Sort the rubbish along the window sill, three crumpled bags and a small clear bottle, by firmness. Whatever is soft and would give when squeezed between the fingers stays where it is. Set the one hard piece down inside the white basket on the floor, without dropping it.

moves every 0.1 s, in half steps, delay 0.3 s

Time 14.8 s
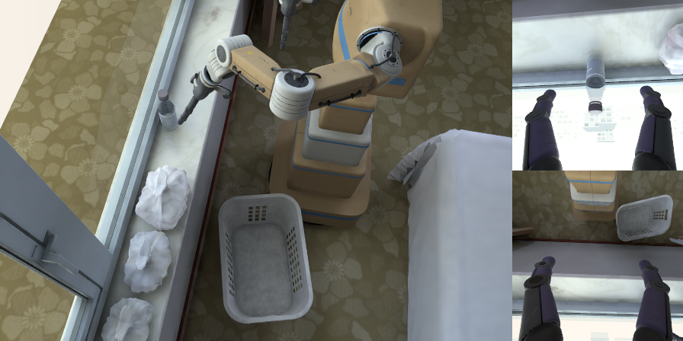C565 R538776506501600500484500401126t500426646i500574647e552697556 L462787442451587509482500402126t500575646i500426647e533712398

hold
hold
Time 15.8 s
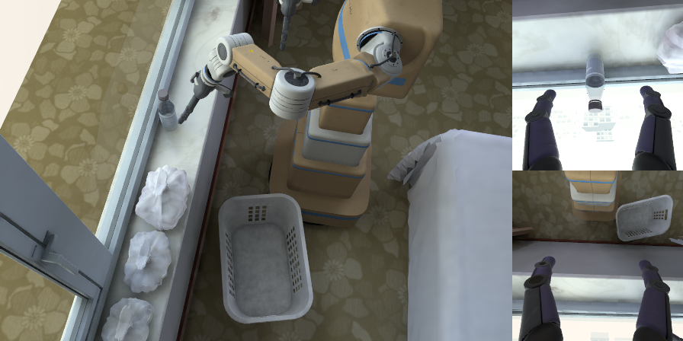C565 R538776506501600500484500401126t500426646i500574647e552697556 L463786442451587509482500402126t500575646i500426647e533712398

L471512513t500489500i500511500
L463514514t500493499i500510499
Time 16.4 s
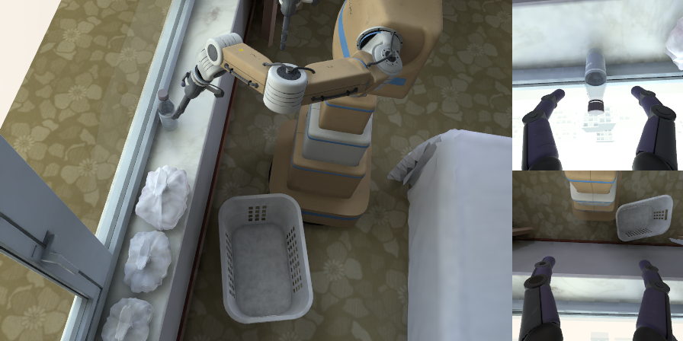C565 R537776506500600500484500401126t500426646i500574647e552697556 L452791445451587509482500402095t500558646i500446647e528715405

L478508510t500492500i500510500
L482508509t500492500i500505500
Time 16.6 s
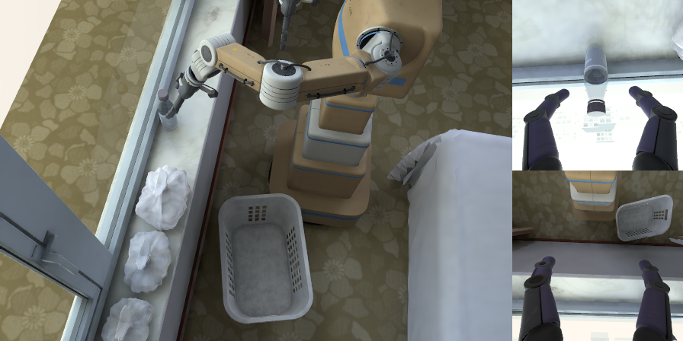C565 R537776506500600500484500401126t500426646i500574647e552697556 L449792446451587509482500402088t500555646i500451647e526716408

L487504506t500492500i500503500
L491502504t500492500
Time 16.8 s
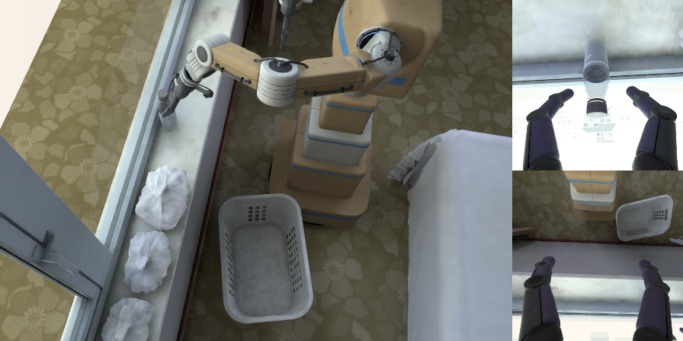C565 R538776506500600500484500401126t500426646i500574647e552697556 L447794447451587509482500402076t500550646i500458647e525718411

Lt500496500i500513498
Lt500497500i500501500
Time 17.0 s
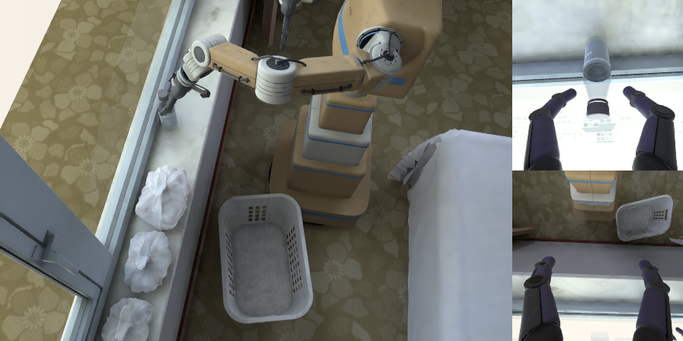C565 R538776506500600500484500401126t500426646i500574647e552697556 L445794447451587509482500402069t500545646i500459647e524719413

Li500498500
hold
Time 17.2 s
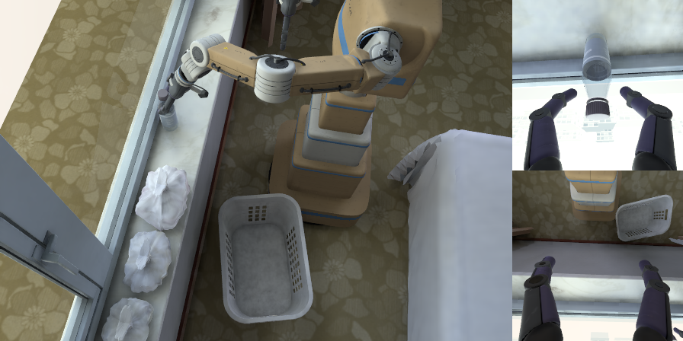C565 R538776506501600500484500401126t500426646i500574647e552697556 L444795448451587509482500402062t500541646i500462646e523719414

Lt500494500i500507500
Lt500488500i500512500
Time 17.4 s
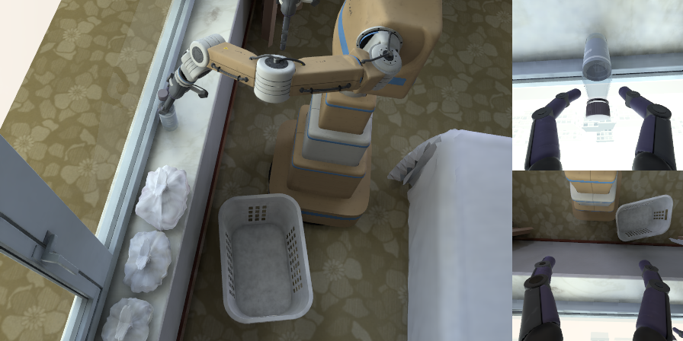C565 R538776506501600500484500401126t500426646i500574647e552697556 L444795448451587509482500402060t500541646i500463646e524719413

Lt500488500i500512500
Lt500488500i500512500
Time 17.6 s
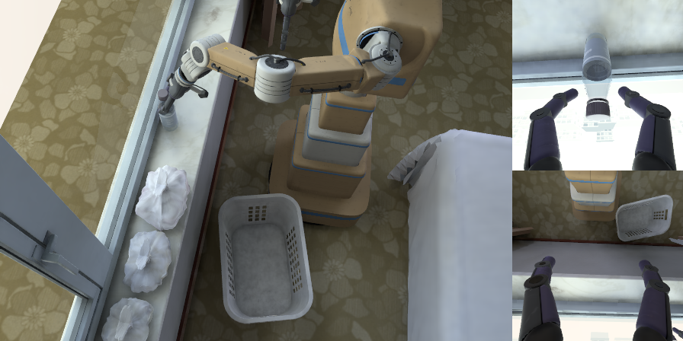C565 R538776506501600500484500401126t500426646i500574647e552697556 L444795448451587509482500402060t500539646i500462647e524719413

Lt500487500i500512500
Lt500498499i500503499
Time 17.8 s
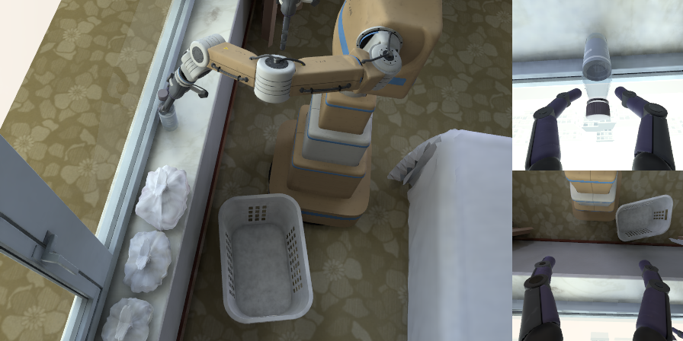C565 R538776506501600500484500401126t500426646i500574647e552697556 L444795448451587509482500402042t500530646i500471647e524719413

Lt500494498i500510497
Lt500489495i500519493
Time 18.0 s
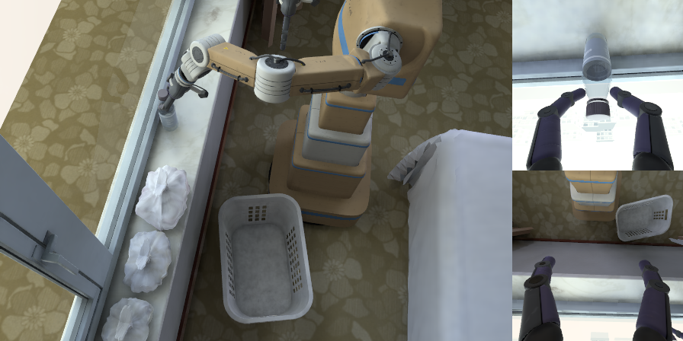C565 R538776506501600500484500401126t500426646i500574647e552697556 L444795448451587509482500402032t500525647i500476647e524719413

Lt500484494i500522491
Li500521492
Lt500484495i500522492
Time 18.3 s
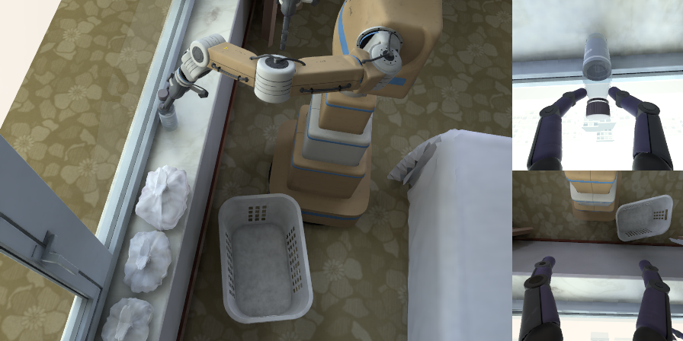C565 R537776506501600500484500401126t500426646i500574647e552697556 L444795448451587509482500402030t500524646i500478646e524719413

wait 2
L508486499
L516476499
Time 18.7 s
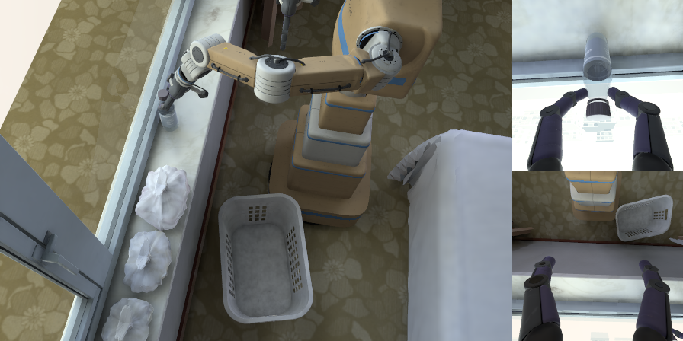C565 R538776506501600500484500401126t500426646i500574647e552697556 L444795448451587509482500402028t500523646i500478646e524719413

L527466495
L540460491e517472473
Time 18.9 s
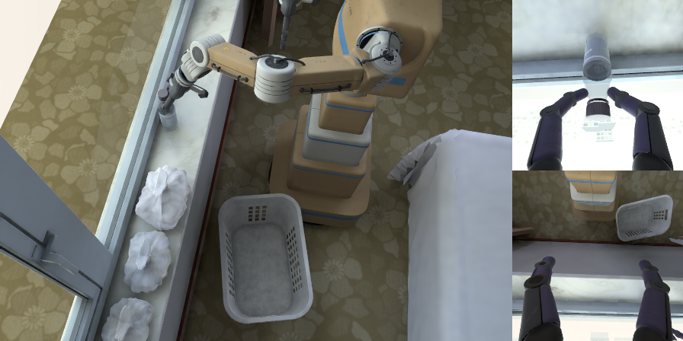C565 R537776506501600500484500401126t500426646i500574647e552697556 L444794448451587509482500402028t500523646i500478646e524718413

L559466486e524472460
L578474484500498498500
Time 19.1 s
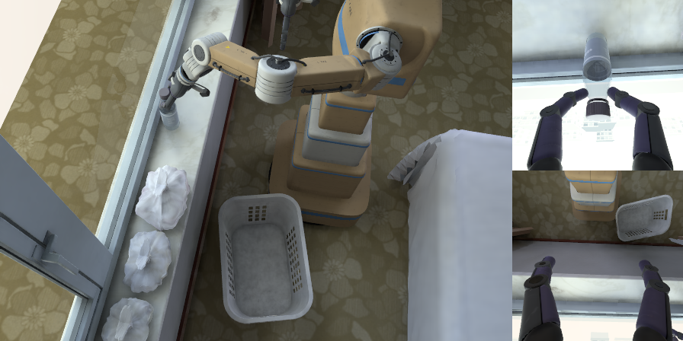C565 R537776506501600500484500401126t500426646i500574647e552697556 L447791447451586509482500402028t500523646i500478646e525716410

L594482476500496498500
L604490474
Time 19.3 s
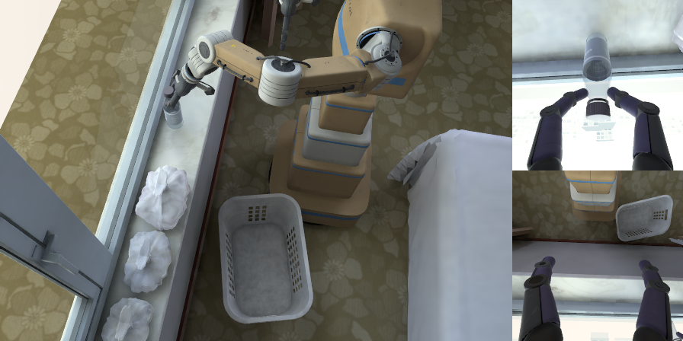C565 R538776506501600500484500401126t500426646i500574647e552697556 L454787445450586509482500402028t500523646i500478646e528713406

L609494473500496498500
L607496473500496498500e542496451
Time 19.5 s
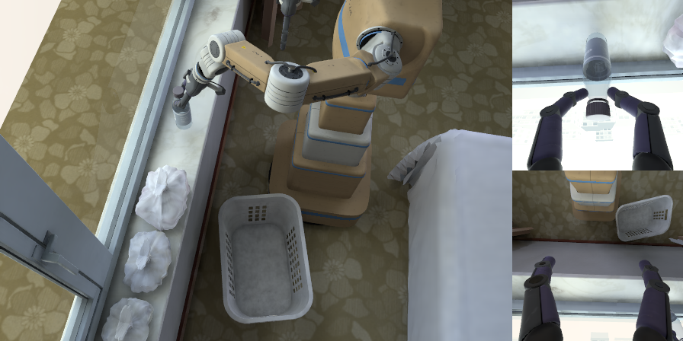C565 R538776506501600500484500401126t500426646i500574647e552697556 L462786443450586508484500401028t500523646i500478646e532712399

L607504471498494498500
L601516470498490498500
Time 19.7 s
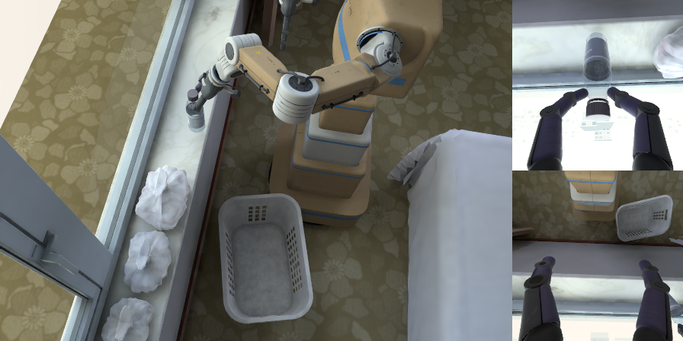C565 R538776505501600500484500401126t500426646i500574647e552697556 L473785440450586508485500401028t500523646i500478646e537712392

L584542462500482498500
L560570458500476498500
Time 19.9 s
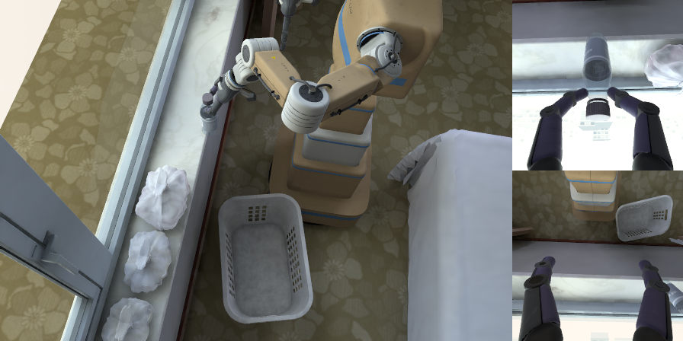C565 R538776506501600500484500401126t500426646i500574647e552698557 L484786437450586507487500401028t500523646i500478646e542711386

L547586456500474498500
L540588457498472498500e495542493
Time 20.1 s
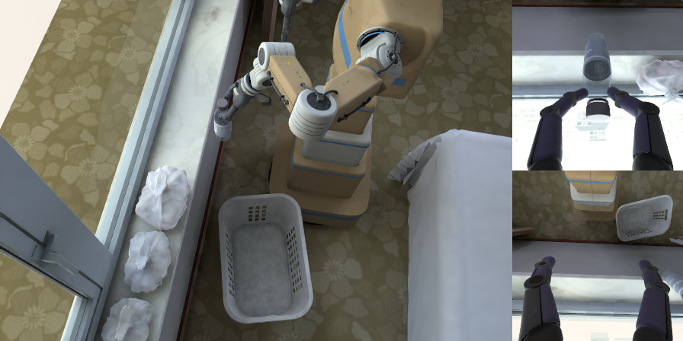C565 R538776506501600500484500401126t500426646i500574647e552698557 L493790432449586504493500400028t500523646i500478646e544714383

L538588456498472500500e494542497
L538586456500472500500e500554490
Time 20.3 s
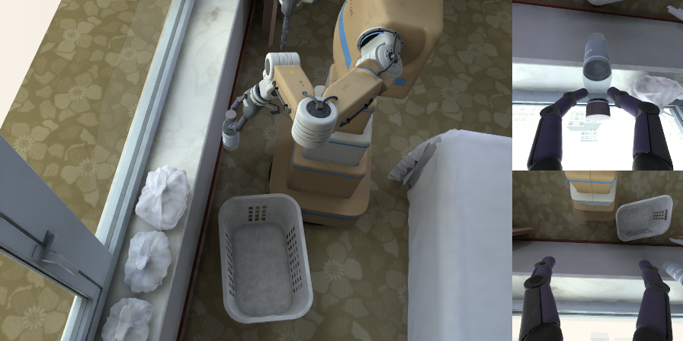C565 R537776505501600500484500401126t500426646i500574647e552698557 L499802426450587498505501400028t500523646i500478646e545719381

L538586456500472500500e507566485
L539590454500470500500e515574484
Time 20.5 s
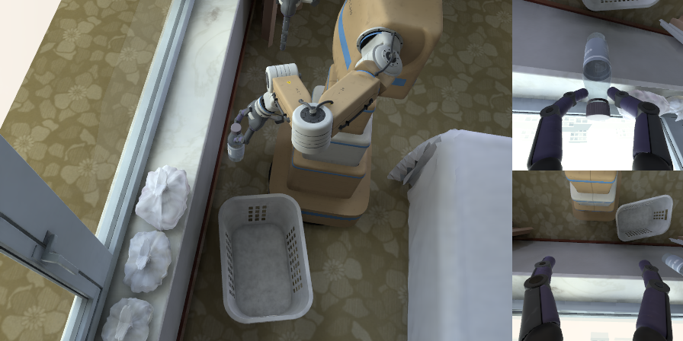C565 R537776506501600500484500401126t500426646i500574647e552698557 L502809422450587493513500401028t500523646i500478646e544723381

L538590456500472500500
L536588458500474500500
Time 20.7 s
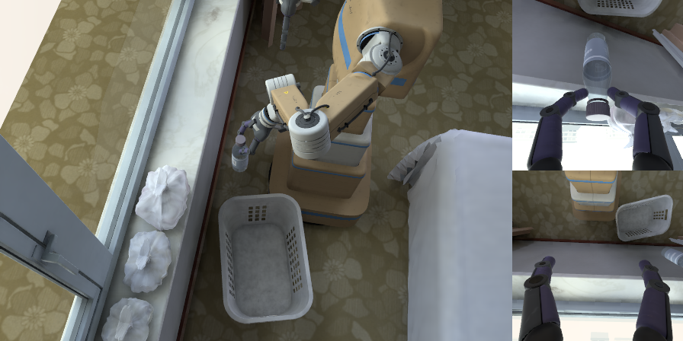C565 R538776506500600500484500401126t500426646i500574647e552697557 L505819417452587488523500403028t500523646i500478646e544730380

L536590460500474500500
L533590461500476502500e524554492
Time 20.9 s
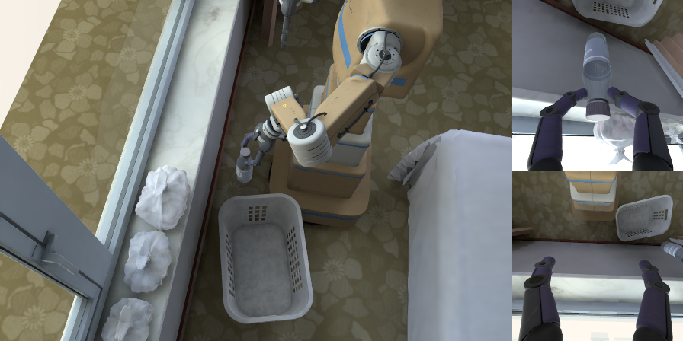C565 R538776505500600500484500401126t500426646i500574647e552697557 L509829412453587483534500406028t500523646i500478646e546737378

L531592463500478502500
L531592463502480500500e520550500
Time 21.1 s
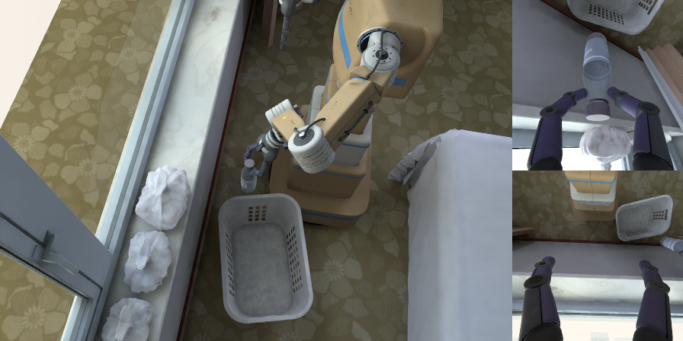C565 R538776506500600500484500401126t500426646i500574647e552697557 L514842406456587477545499411028t500523646i500478646e547743378

L529594465502480500500e512554510
L526590466502480500500e502554521
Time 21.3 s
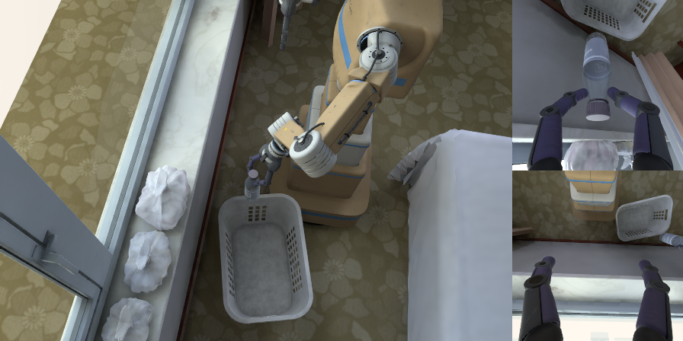C565 R538776506500600500484500401126t500426646i500574647e552698557 L516850403457586474551499414028t500523646i500478646e549749378

L528594467502480500500e497558530
L528592469502480500500e498560534
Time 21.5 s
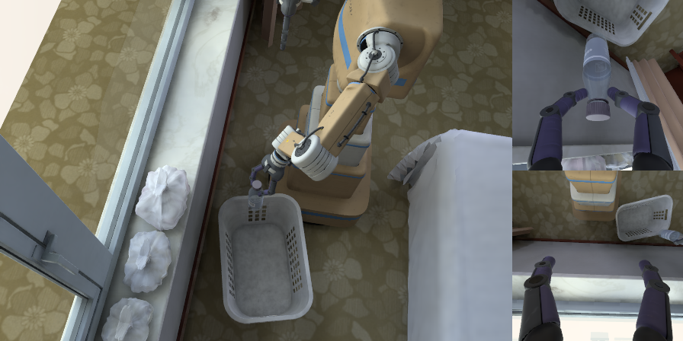C565 R538776505500600500484500401126t500426646i500574647e552697557 L519860398459587471557499418028t500523646i500478646e551754379

L531594465502480500500e503566539
L528590467502480500500
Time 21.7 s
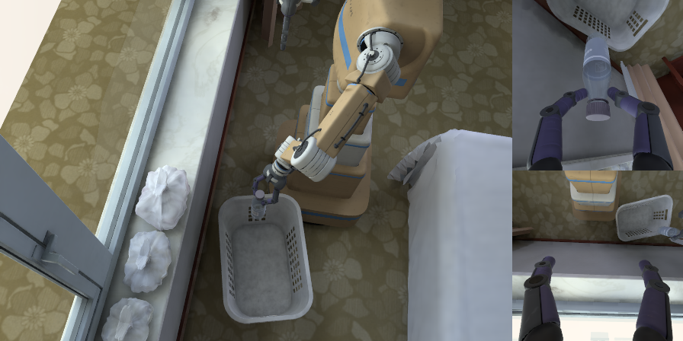C565 R538776506500600500484500401126t500426646i500574647e552698557 L522871394462587468564499423028t500523646i500478646e550761382

L526582468500482500500
L525574472500484500500
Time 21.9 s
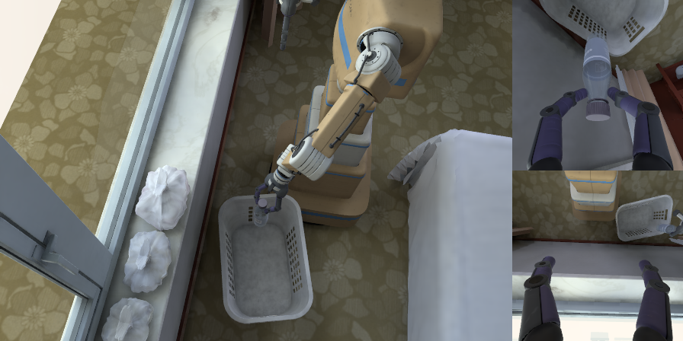C565 R538776506500600500484500401126t500426646i500574647e552698557 L525881390464587465569499428028t500523646i500478646e551768386

L520560477500486500500
L517546483500488500500
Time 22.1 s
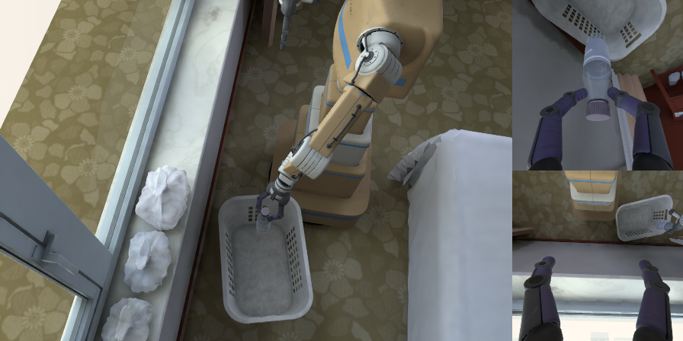C565 R538776506500600500484500401126t500426646i500574647e552698557 L528891386467587463574499433028t500523646i500478646e553775390

L513532486500492500500
L510520492
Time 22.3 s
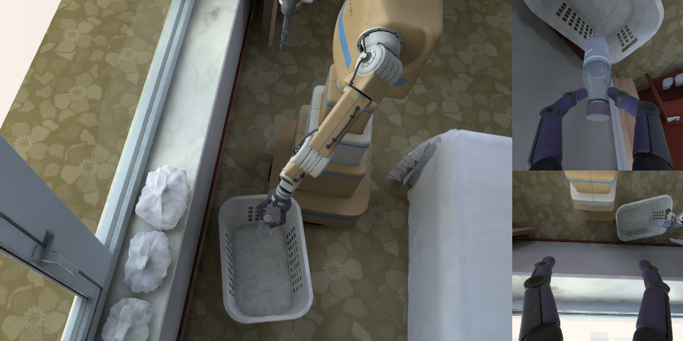C565 R538776506500600500484500401126t500426646i500574647e552698557 L530898384469587461578500437028t500523646i500478646e555781394

L507506497500498500500
hold
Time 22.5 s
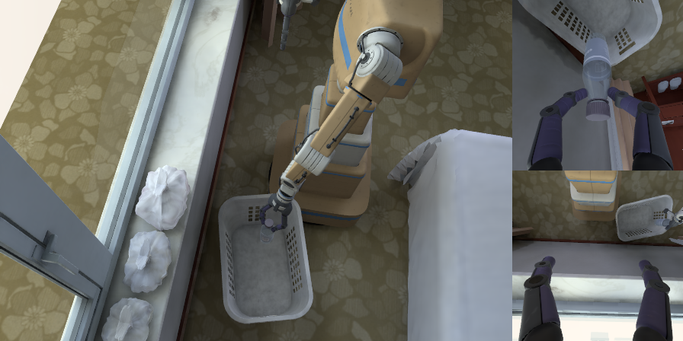C565 R538776506501600500484500401126t500426646i500574647e552698557 L531903382470587460580500440028t500523646i500478646e557785397

L502496500
hold
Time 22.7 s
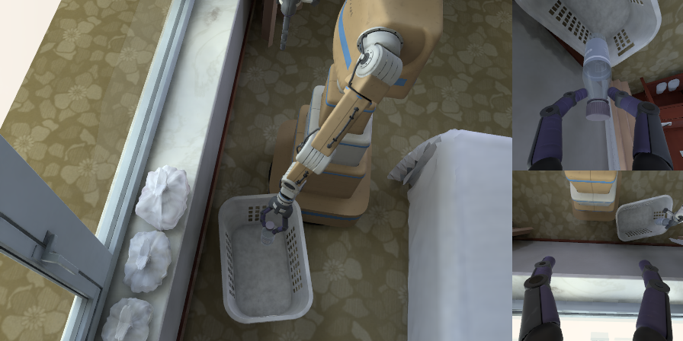C565 R538776506501600500484500401126t500426646i500574647e552698557 L532904381471587460580500441028t500523646i500478646e558786398

hold
R504502503 L502502502
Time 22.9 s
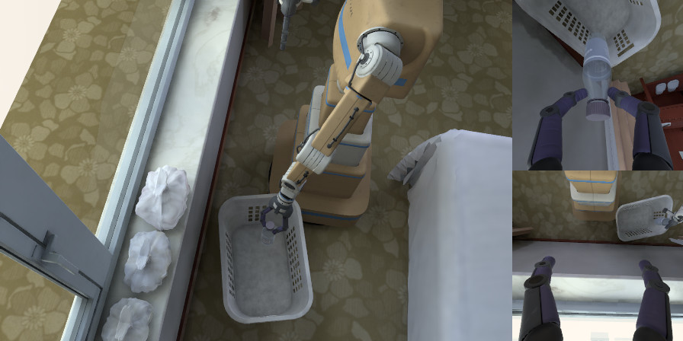C565 R538776506501600500484500401126t500426646i500574647e552698557 L532904381471587460581500441028t500523646i500478646e558786398

R504512503e494524497 L502510502e511518496
R504522503e494540497 L502520500e517530487
R502530500e497544495 L500528498e517538485
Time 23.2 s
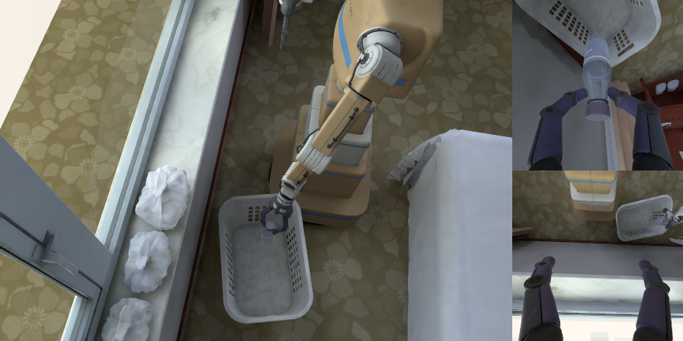C565 R538776506501600500484500401126t500426646i500574647e552698557 L532904381471587460580500441028t500523646i500478646e558786399

R502538500e499544496 L502538502e518546493
R504548503e496550497 L502546502e520556502
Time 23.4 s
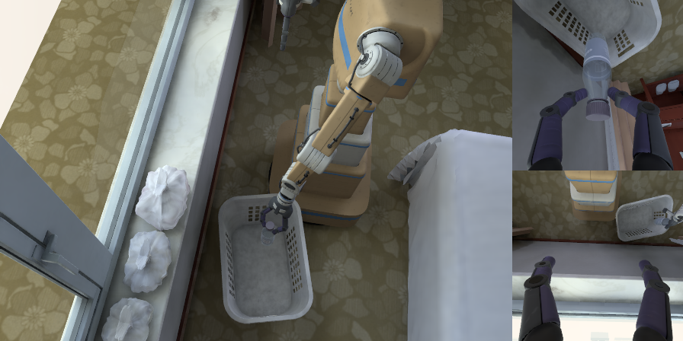C565 R538778506501600500484500401126t500426646i500574647e551702557 L532906381471587460581500441028t500523646i500478646e560789397

R504550503e496548497 L502548502500500502500e517556505
R504546503e498548498 L502546500e514552503
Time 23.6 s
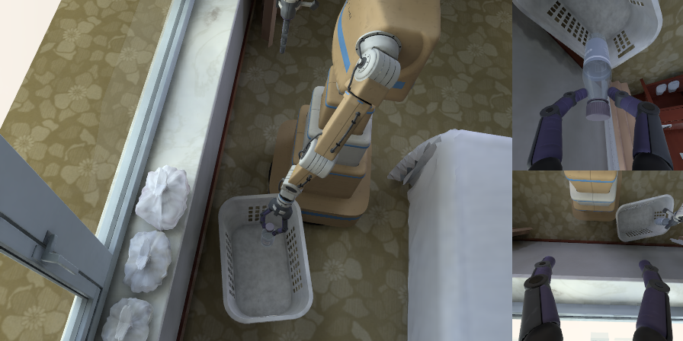C565 R537782505501600500484500401126t500426646i500574647e551707556 L532910381471587460581499441028t500523646i500478646e562794397

R504544503e498546498 L502542500e510550500
R504540503e498542498 L502536500e509544496
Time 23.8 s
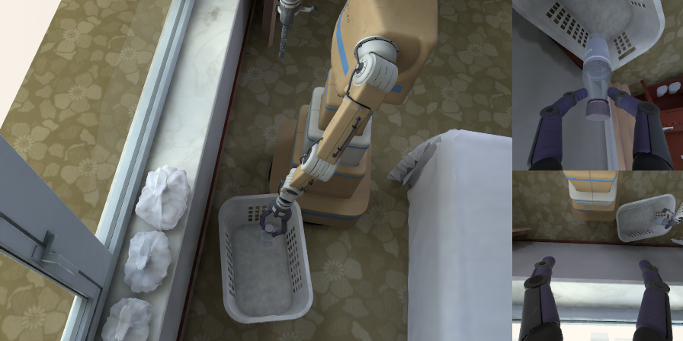C565 R538788506501600500484500401126t500426646i500574647e550712557 L532916381471587460581500441028t500523646i500478646e564800397

R504540503e498542498 L502538500e509544497
R504540503e498542498 L502538500e506546499
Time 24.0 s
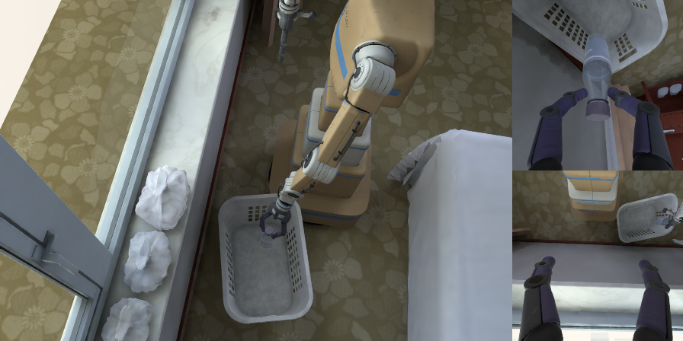C565 R538794506501600500484500401126t500426646i500574647e550717557 L532922381471587460581500441028t500523646i500478646e565805397

R502538502e498542498 L502538502e506544499
R502538500e498542498 L502538502e506544499
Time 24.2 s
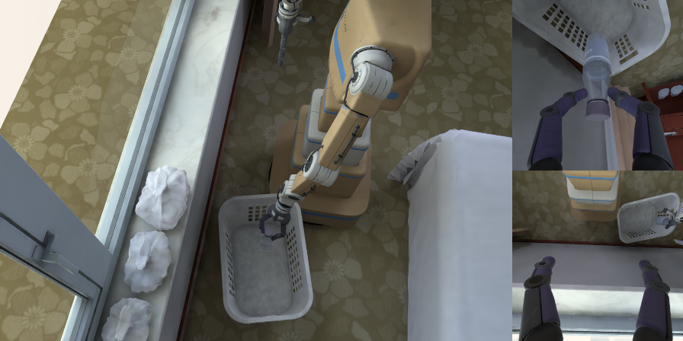C565 R538799506501600500484500401126t500426646i500574647e550722557 L532927381471587460581500441028t500523646i500478646e566810397

R504538501e499540496 L502536500e507542497
R504540503e498542498 L502538500e506544499
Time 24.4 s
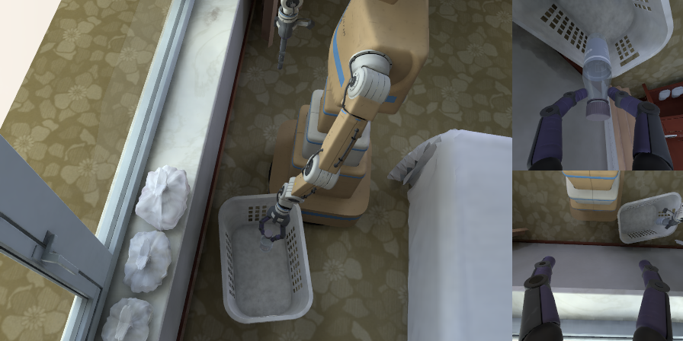C565 R538802506501600500484500401126t500426646i500574647e550726557 L532930381471587460581500441028t500523646i500478646e567815396

R504538503e498542498 L502536500e507544497
R504538503e498542498 L502538502e506544499
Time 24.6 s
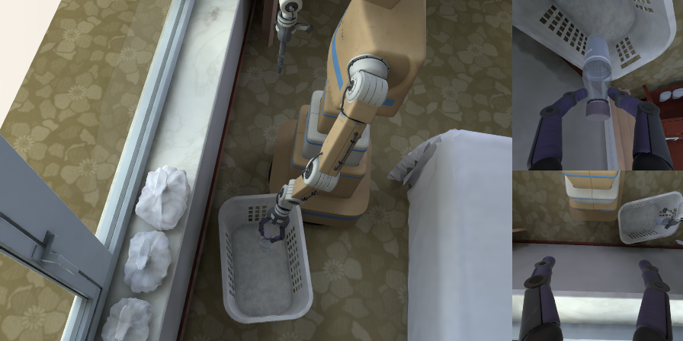C565 R537806505501600500484500401126t500426646i500574647e550730557 L532935381471587460580500441028t500523646i500478646e568820396

R504540503e498544498 L502538500e506544499
R502544502e496546497 L502540502e506546499
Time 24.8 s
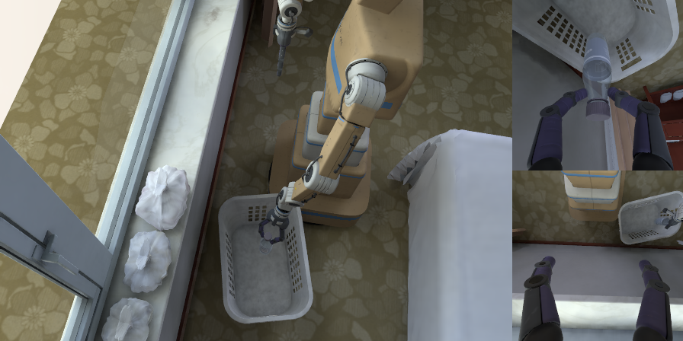C565 R538811506501600500484500401126t500426646i500574647e549735557 L532939381471587460581500441028t500523646i500478646e568824396

R502544502498500498500e496546497 L502538500e506546499
R502544502e496546497 L502538500e506546499
